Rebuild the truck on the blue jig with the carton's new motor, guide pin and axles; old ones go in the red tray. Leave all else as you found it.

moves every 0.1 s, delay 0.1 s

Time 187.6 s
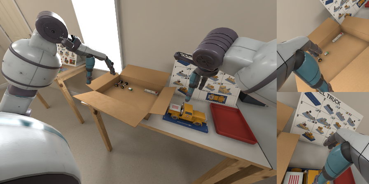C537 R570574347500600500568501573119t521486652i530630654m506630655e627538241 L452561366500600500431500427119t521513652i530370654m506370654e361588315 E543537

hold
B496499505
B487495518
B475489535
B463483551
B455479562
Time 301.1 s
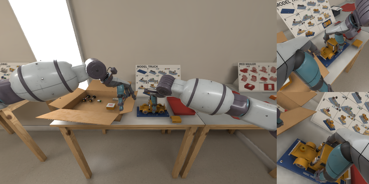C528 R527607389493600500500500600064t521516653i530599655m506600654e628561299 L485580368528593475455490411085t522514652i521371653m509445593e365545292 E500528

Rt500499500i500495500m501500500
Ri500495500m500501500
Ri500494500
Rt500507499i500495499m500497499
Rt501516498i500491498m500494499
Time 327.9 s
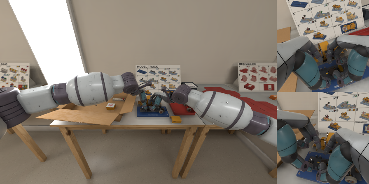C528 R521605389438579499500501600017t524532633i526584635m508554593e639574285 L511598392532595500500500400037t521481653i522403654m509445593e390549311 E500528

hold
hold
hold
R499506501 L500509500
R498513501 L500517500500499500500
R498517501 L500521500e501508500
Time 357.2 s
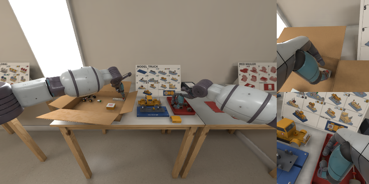C528 R568610398468595499501502600008t524538633i526579635m509554583e649563276 L465598426522596516552502415009t521463654i524422655m509446593e388544310 E500528

R512484495489494509500m500500506
R513488495488493511500m500500505
R513491495488493512500m500500503
R513494495488494511500
R511494496489494510500
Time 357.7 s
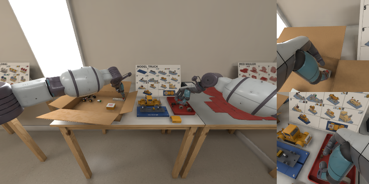C528 R573601395454586479490518598011t524536634i526580636m509555592e649562277 L465598426522596516552502415009t521463654i524422655m509446593e387544310 E500528

R508495497492495508500
R505498498495497505500
hold
hold
hold
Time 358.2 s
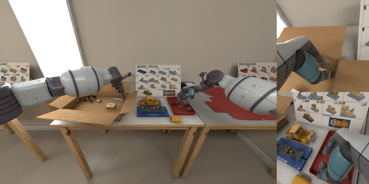C528 R577599393446577466480528594010t524536634i526580636m509554593e647563279 L465598426522596516552502415009t521463654i524422655m509446593e387544310 E500528

R500500500
hold
R500499499
hold
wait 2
L500507502
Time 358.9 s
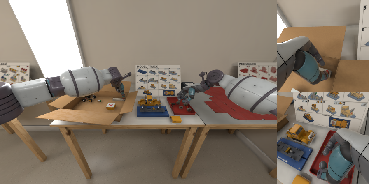C528 R577598393446577466480528594010t524536634i526580636m509554593e648563279 L465598426522596516552502415009t521463654i524422655m509446593e387544310 E500528

L501514505500499501500
L501518505
L501517504
L499516502
R500500500 L500512501
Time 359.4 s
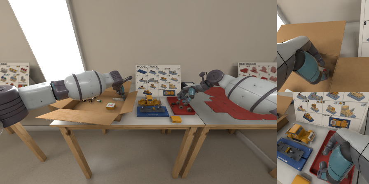C528 R577599393446577466480528594010t524536634i526580636m509554593e647563279 L465605428521596516553502415009t521463654i524422655m509446593e389548311 E500528

L500506500
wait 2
Lt500496499i500501500
Lt500492499i500504500
L500501500
Lt500496500i500504500
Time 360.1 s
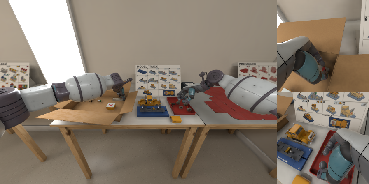C528 R577599393446577466480528594010t524536634i526580636m509554593e647563279 L465608428521596516553503415005t521459653i524423655m509446593e390549311 E500528

Lt500502500i500504500
Lt501500500i500501500
Lt501496499i501504499m500500498
Li501504498m500501496
Lt500496499i500503499
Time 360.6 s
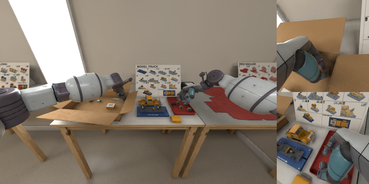C528 R577599393446577466480528594010t524536634i526580636m509554593e647563279 L465608428521596516553503415001t521457653i524426655m509446592e390550311 E500528

Lm500500496
Li500503499m500500496
L499500500
Lm500500497e500496500
Lm500499498
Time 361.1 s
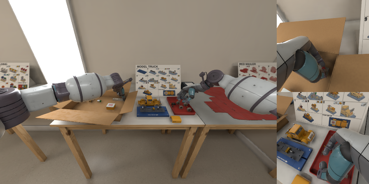C528 R577599393446577466480528594010t524536634i526580636m509554593e647563279 L465608428521596516553502415000t521456653i524426655m509446586e390550311 E500528

Lm500499498
hold
L500499500
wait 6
L500498500t501498499m500500501
Lt501500500i500501500m500500503
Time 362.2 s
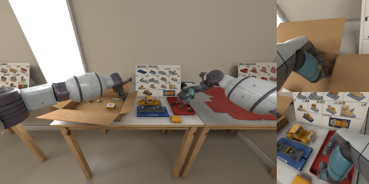C528 R577599393446577466480528594010t524536634i526580636m509554593e647563279 L465608428521596516553502415001t521456653i524426655m509445584e390549311 E500528

L500498500t501503500i500498500
Lt500505501m500502506
Li500497500
Lm500501504
Lt500501500m500499502
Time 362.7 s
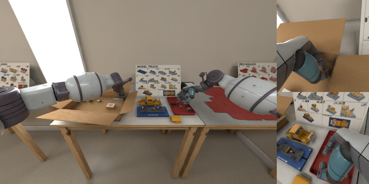C528 R577599393446577466480528594010t524536634i526580636m509554593e647563279 L465607428521596516553503415004t521460653i524424655m509447590e390549311 E500528

Lm500499502
Lt500497500i500501500m500499502
Lt500494500i500504500
hold
Lt500494500i500504500
Lt500495500i500504500
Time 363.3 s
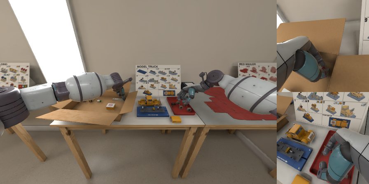C528 R577599393446577466480528594010t524536634i526580636m509554593e647563279 L465608428521596516553502415000t521456654i524426655m509446593e390549311 E500528

Lt500498499i500502499
Lt501495498i501505498m500500498
Lt501492497i501508497m500501496
Lt501491497
Li501509497m500500496
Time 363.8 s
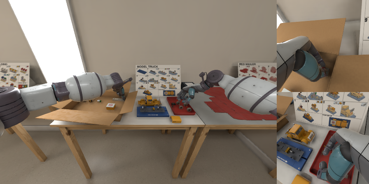C528 R577599393446577466480528594010t524536634i526580636m509554593e647563279 L465608428521596516553502415000t521454653i524427654m509446590e390549311 E500528

Lm500500496
Lm500500496
Li501508498m500500496
L500499500
L500496500m500500496
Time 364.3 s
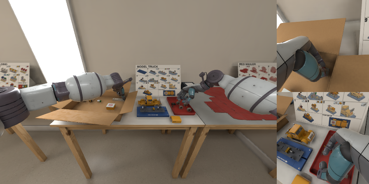C528 R577599393446577466480528594010t524536634i526580636m509554593e647563279 L465608428521596516553503415000t521454653i524427655m509446585e390549311 E500528

L500492500
L500488500m500500496
L500484500
L500475500
L501465499m500498499e500482500
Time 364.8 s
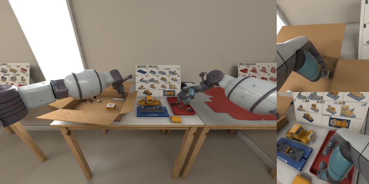C528 R577599393446577466480528594010t524536634i526580636m509554593e647563279 L465602428521596516553503415000t521453653i524427655m509446580e390547311 E500528

L507458497500502500500e502477501
L515456493500504500500e504478502
L529469486500506500500e505485502
L541482480500508500500e511491506
L549493477500510500500e513496507
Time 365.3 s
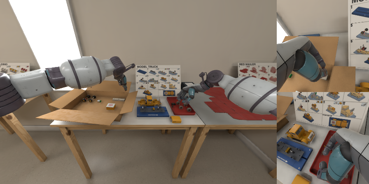C528 R577599393446577466480528594010t524536634i526580636m509554593e647563279 L474583424522596515547503412000t521453653i524427655m509444579e391537311 E500528

L552497477499511500500e516497508
L551501476499510500500e515500507
L551500476500510499500e517500508
L550501475500510499500e519501509
L551501476499511500500e521500509
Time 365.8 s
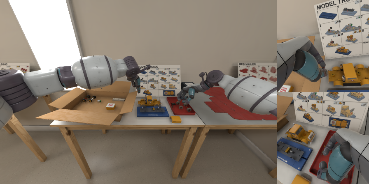C528 R577599393446577466480528594010t524536634i526580636m509554593e647563279 L501582411525596511530503405000t521453653i524427655m509444579e398536315 E500528

L551501476499511500500e522501509
L551500476500511499500e524499509
L551501475500510499500
L550502476500510499500
L546511478500510500500e525506508
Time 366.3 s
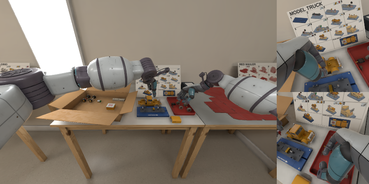C528 R577599393446577466480528594010t524536634i526580636m509554593e647563279 L529583398526596505511502401000t521453653i524427655m509444579e411536320 E500528

L538520482500508500500e520508506
L524532488499505499500e512517504
L510541495e505523502
L502536499e500520500
L500523500
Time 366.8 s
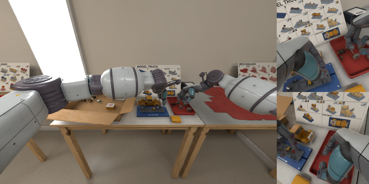C528 R577599393446577466480528594010t524536634i526580636m509554593e647563279 L543597391526596502501501400000t521453653i524427655m509444579e420543323 E500528

L500510500
L500504499
hold
hold
hold
hold
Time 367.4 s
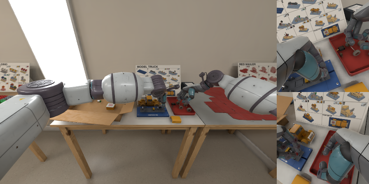C528 R577599393446577466480528594010t524536634i526580636m509554593e647563279 L543602391527596502501502400000t521453653i524427655m509444579e420547323 E500528

L501503500
L502506500
L502508500
L501506500
L500503500t502493498i502509497
hold
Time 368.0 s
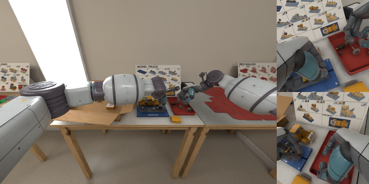C528 R577599393446577466480528594010t524536634i526580636m509554593e647563279 L543604391527596502501501400000t521453653i524427655m509444579e421548323 E500528

Lt502495499i501508498
L500501500t501498500i500505499
Lt500499500i500503499m500500501
Li501501500
L500500500t500499500i501500500m500500499
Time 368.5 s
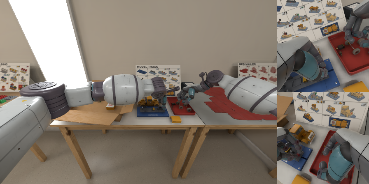C528 R577599393446577466480528594010t524536634i526580636m509554593e647563279 L543604392527596502501502400000t522455653i524428655m509444579e421549323 E500528

Li500499500m500500499
Lt500501499
Li500499499
L500499500t500503499i500497499
L500494500t500509500i499493500m500502503
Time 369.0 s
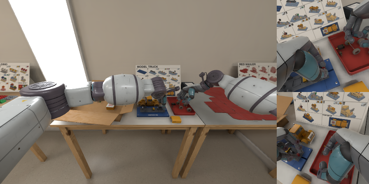C528 R577599393446577466480528594010t524536634i526580636m509554593e647563279 L543604391527596502501502400000t522455653i524426655m509444579e421548323 E500528

L500488500t499512500i498490500m500502508
L500485500t500513500i498489500m500502509e499489500
L501486500t500509501i499493500m500501509
L501492500m500499506
Lm500499505
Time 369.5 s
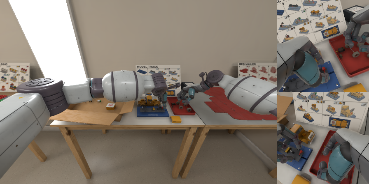C528 R577599393446577466480528594010t524536634i526580636m509554593e647563279 L543599391527596502501502400017t521468653i523414654m509447587e421545323 E500528

hold
hold
L500499500
hold
L500499500
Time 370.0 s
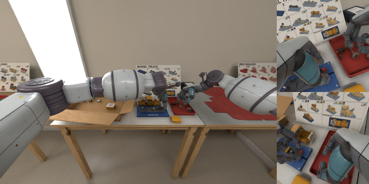C528 R577599393446577466480528594010t524536634i526580636m509554593e647563279 L544598391527596502501502400022t521471654i523412655m509446593e421545323 E500528

L500499500
hold
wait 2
L500500501500500502500
L501501502499501505500
L502503504497501509500
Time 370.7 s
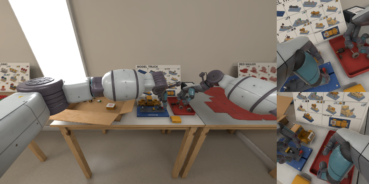C528 R577599393446577466480528594010t524536634i526580636m509554593e647563279 L544598392526597502501502400022t521471654i523412655m509446593e421544323 E500528

L503505505495501513500
L504507505495501514500
L504507505496501514500
L502509504497500511500e526493503
L501511502498500507500e515496501
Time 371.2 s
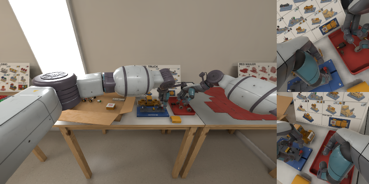C528 R577599393446577466480528594010t524536634i526580636m509554593e647563279 L544600393508600495500495400022t521471654i523412655m509446593e434540325 E500528

L499512501
L500511500
hold
L500503500
L500500500
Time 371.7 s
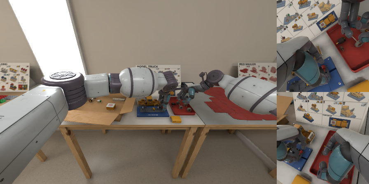C528 R577599393446577466480528594010t524536634i526580636m509554593e648563279 L544606394499600492500492400022t521471654i523412655m509446593e438540326 E500528

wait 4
L500501500
hold
hold
hold
L499500498
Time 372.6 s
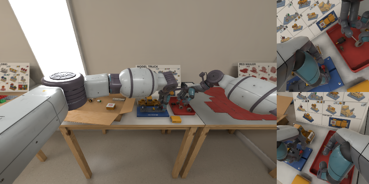C528 R577599393446577466480528594010t524536634i526580636m509554593e647563279 L544606394499600492500492400022t522471654i523412655m509446593e438540326 E500528

L499500496
L499500495
L500500495
L500500496
L500500496
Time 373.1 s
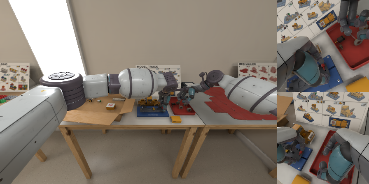C528 R577599393446577466480528594010t524536634i526580636m509554593e647563279 L544606392499600492500492400022t522471654i523412655m509446593e437540326 E500528

L499500495
L499500495
L500500496
L500500497
Li500502500
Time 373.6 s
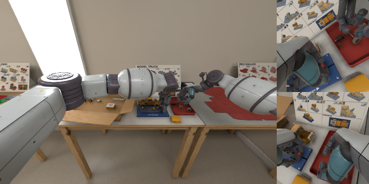C528 R577599393446577466480528594010t524536634i526580636m509554593e647563279 L543606390499600492500492400023t522471654i522411655m509446593e436540326 E500528

hold
Li500504500
hold
Li500505499
R501499499 Lt500497499i500504499
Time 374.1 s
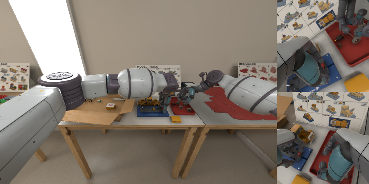C528 R577599393446577466480528594010t524536634i526580636m509554593e647563279 L543606390499600492500492400023t522471654i522410655m509446593e436540326 E500528

R503498493 L500501501t500494499i500503499
R507496485501501499500e513493484 L500499503t500496499i501506499m500500499
R513492472503502497500 L500492503t500495499i501508499m500500497
R519488460504502496500 L500485502m500501496e502489500
R522487452504502495500 L500484501500498500500t500496499i500505499m500500496
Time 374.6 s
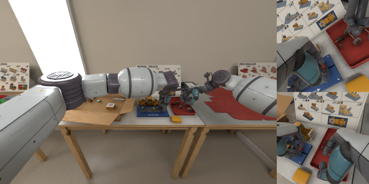C528 R581597384448580469483526595010t524536634i526580636m509554593e653561272 L543604391499600492500492400014t522466652i523417654m509446591e436540325 E500528

R523486450504502495500 L500489501501495500500t500496499i500504499m500500496
R524486451504503495500 L500494501501490501500t500502501i500499501m499499504
R523487451504503495500 L501497501502486502500i499497501
R523488452503502495500 L502498500503484502500t500500501i500501500m500500503
R521488455503501496500 L501499500503482502500t500500501i500500501m500500502
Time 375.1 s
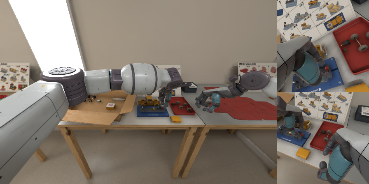C528 R593590359455587479490519598010t524536634i526580636m509554593e668553244 L544599391500600494517494402013t522465653i523418654m508446592e440536326 E500528

R515490467502501497500 L500500500503481502500t500498500i500502500m501500500e520494500
R510494479501501498500 L501500500503481502500t500501500i500498500m500500501
R505498491 L501500501504481502500i500499500
L501502501503481502500
L502501501503481502500
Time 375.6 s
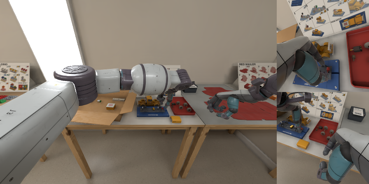C528 R599586346459589483493516598010t524536634i526580636m509554593e672547226 L544599392499600501549501413013t522465653i523418655m509446593e450535326 E500528

L501501501503481502500
L501501500503482502500e524500498
L501501500503482503500
L501500500504481503500
L502502500503481502500
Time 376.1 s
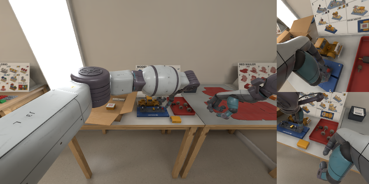C528 R599587346458589482493516598010t524536634i526580636m509554593e672547226 L544599392495600505576507435013t522465653i523418655m509446593e462536325 E500528

L501502501503481502500
L501501501503481502500
L501501500503482502500
L502501500503482502500e527497493
L501502500503481502500e531488492
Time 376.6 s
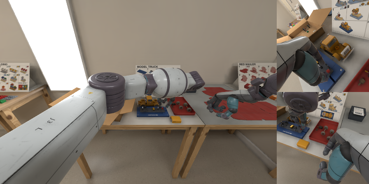C528 R599587346458589482493517598010t524536634i526580636m509554593e672547226 L544600392491599509593512465013t522465653i523418655m509446593e475541323 E500528

L501501501503481502500e533485490
L501501501503482502500e533489489
L501500501503484502500e530491488
L501500500502488501500e525494491
L501500500501492501500
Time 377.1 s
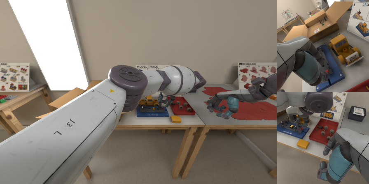C528 R599586346458589482493517598010t524536634i526580636m509554593e672547226 L544600393485598511599515498013t522465653i523418655m509446593e491535318 E500528

L500500500
hold
hold
hold
L499504499502500498500t500499500i500502500
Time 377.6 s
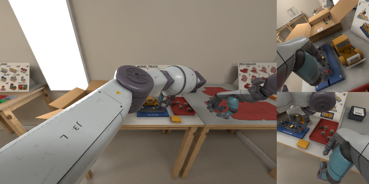C528 R599586346458589482493517598010t524536634i526580636m509554593e672547226 L545600393484598510599516502013t522465653i523418655m509446593e495535316 E500528

L499507499503501496500
L498509500503501496500t500495499i500505499m500500498
L499509500t500499500i500501500m500500501e490509504
L500510500t500498500i501503500m499500500e494514502
L501510500t500502501i500499501m500500501e498513501
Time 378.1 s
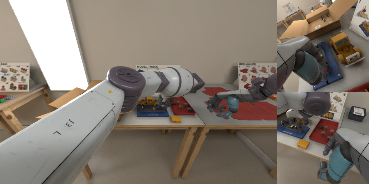C528 R599586346458589482493516598010t524536634i526580636m509554593e672547226 L544604393488598514599511502009t522463653i523421655m509446592e490536319 E500528

L500506500t500499500i500502500
Lt499500500i499499500
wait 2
Li500498500
Lt500499500i500501500
Lt500496500i500504500
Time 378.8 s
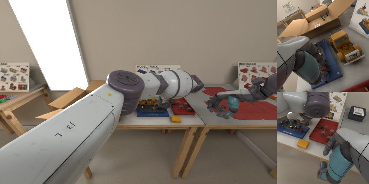C528 R599586346458589482493516598010t524536634i526580636m509554593e672547226 L544606393488598514599512502009t521463653i523422655m509446593e489539319 E500528

hold
Lt500496500i500505500
Lt500496500i500505500
Li500505500
Lt500496500i501505500
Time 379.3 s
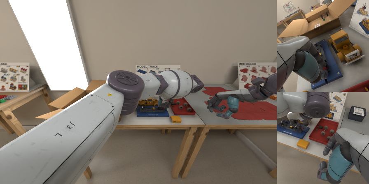C528 R599586346458589482493516598010t524536634i526580636m509554593e672547226 L544606393488598514599511502000t521458653i524428655m509446593e489539319 E500528

Lt501500500i500502500
Lt501497499i501505498m500500499
Lt501494498i501507497m500501496
hold
Lt500492498i501506498m500500496
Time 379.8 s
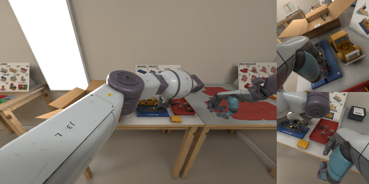C528 R599586346458589482493516598010t524536634i526580636m509554593e672547226 L544606393488598514599511502000t522457653i524430655m509446591e489539319 E500528

Lm500500496
Lm500500496
Lt501493498m500500496
hold
L501497500m500500496
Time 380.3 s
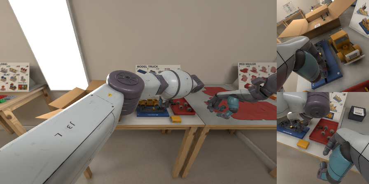C528 R599586346458589482493516598010t524536634i526580636m509554593e672547226 L544606393488598514599511502000t521456653i524430655m509446584e489539319 E500528

L501493500
L500490498m500500497
L499489497m500499498
L498489496500502499500
L498490495500505499500
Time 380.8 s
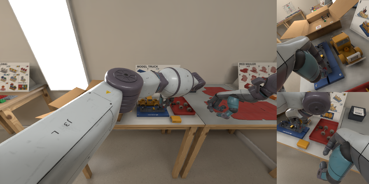C528 R599586346458589482493516598010t524536634i526580636m509554593e672547226 L544601392489598514599511502000t521456653i524430655m509446580e488537319 E500528

L497492495500511500500m500499499
L497495495499515500500e473497507
L496496496499518499500e468503509
L496498496499519499500e466505508
L496499496500520499500e468506508
